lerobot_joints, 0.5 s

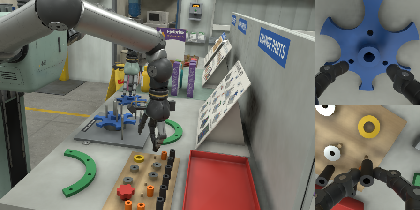R joints 117 27 -126 91 -67 23 29, 586 -192 73, 0 0 -100, -53 85 0, 13, tips 0 -17 145, 23 87 140, 0 14 146, -23 87 140. L joints 131 75 -129 134 -84 8 65, 364 359 62, 0 -1 -100, -16 99 -1, 48, tips 0 34 145, 23 -102 129, 0 -32 147, -23 -102 129. Torso joints 673. Base. Camera 704 -1021 495, -13 93 -34, 98 16 6
{"right_j1.pos": 117.0, "right_j2.pos": 26.6, "right_j3.pos": -125.7, "right_j4.pos": 90.5, "right_j5.pos": -66.8, "right_j6.pos": 23.4, "right_j7.pos": 29.2, "right_grip.pos": 10, "right_thumb_x.pos": 0.0, "right_thumb_y.pos": -17.1, "right_thumb_z.pos": 144.7, "right_index_x.pos": 23.0, "right_index_y.pos": 87.2, "right_index_z.pos": 140.4, "right_middle_x.pos": 0.0, "right_middle_y.pos": 13.8, "right_middle_z.pos": 146.2, "right_ring_x.pos": -23.0, "right_ring_y.pos": 87.3, "right_ring_z.pos": 140.4, "left_j1.pos": 131.2, "left_j2.pos": 75.4, "left_j3.pos": -128.7, "left_j4.pos": 134.4, "left_j5.pos": -84.1, "left_j6.pos": 8.1, "left_j7.pos": 65.3, "left_grip.pos": 38, "left_thumb_x.pos": 0.0, "left_thumb_y.pos": 34.2, "left_thumb_z.pos": 144.7, "left_index_x.pos": 23.0, "left_index_y.pos": -102.4, "left_index_z.pos": 128.8, "left_middle_x.pos": 0.0, "left_middle_y.pos": -31.8, "left_middle_z.pos": 146.9, "left_ring_x.pos": -23.0, "left_ring_y.pos": -102.4, "left_ring_z.pos": 129.4, "t1.pos": 672.9, "forward.pos": 0.0, "left.pos": 0.0, "turn_left.pos": 0.0}

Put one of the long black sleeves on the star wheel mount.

{"right_j1.pos": 125.9, "right_j2.pos": 26.6, "right_j3.pos": -118.2, "right_j4.pos": 104.2, "right_j5.pos": -71.6, "right_j6.pos": 27.1, "right_j7.pos": 42.2, "right_grip.pos": 0, "right_thumb_x.pos": 0.0, "right_thumb_y.pos": -14.1, "right_thumb_z.pos": 143.8, "right_index_x.pos": 23.0, "right_index_y.pos": 87.7, "right_index_z.pos": 140.0, "right_middle_x.pos": 0.0, "right_middle_y.pos": 8.4, "right_middle_z.pos": 144.5, "right_ring_x.pos": -23.0, "right_ring_y.pos": 87.7, "right_ring_z.pos": 140.0, "left_j1.pos": 131.2, "left_j2.pos": 75.3, "left_j3.pos": -128.7, "left_j4.pos": 134.3, "left_j5.pos": -84.1, "left_j6.pos": 8.1, "left_j7.pos": 65.3, "left_grip.pos": 38, "left_thumb_x.pos": 0.0, "left_thumb_y.pos": 33.4, "left_thumb_z.pos": 145.5, "left_index_x.pos": 23.0, "left_index_y.pos": -102.0, "left_index_z.pos": 129.1, "left_middle_x.pos": 0.0, "left_middle_y.pos": -31.6, "left_middle_z.pos": 146.9, "left_ring_x.pos": -23.0, "left_ring_y.pos": -101.9, "left_ring_z.pos": 129.9, "t1.pos": 672.8, "forward.pos": 0.0, "left.pos": 0.0, "turn_left.pos": 0.0}
